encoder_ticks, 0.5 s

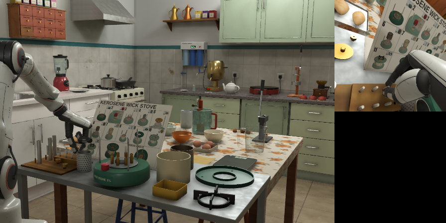R joints -6 16 101 -58 59 69, 675 -44 65, 1 0 -100, 58 -81 0, 0, tips 22 54 177, 23 80 179, 9 62 105, -14 58 93, -30 55 84. Torso joints 359. Base. Camera -844 -562 483, 99 8 -15, 8 -100 1
1984,2232,3197,1385,2717,2832,0,22,54,177,23,80,179,9,62,105,-14,58,93,-30,55,84,359,0,0,2048

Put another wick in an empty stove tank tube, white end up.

1985,2218,3184,1392,2740,2801,0,23,72,171,26,63,172,9,62,98,-14,58,88,-29,57,79,359,0,0,2048
